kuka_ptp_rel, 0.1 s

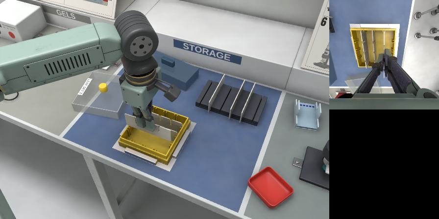R joints -57 107 81 113 71 91 47, 662 -19 93, 0 0 -100, -97 26 0, 1. Torso joints 593. Base. Camera 204 -180 676, 64 16 -75, 20 -98 -4

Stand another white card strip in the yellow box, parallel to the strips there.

PTP_REL {A1 0.00, A2 -0.01, A3 0.05, A4 0.01, A5 0.03, A6 -0.04, A7 0.00}
GRIP(0.0)
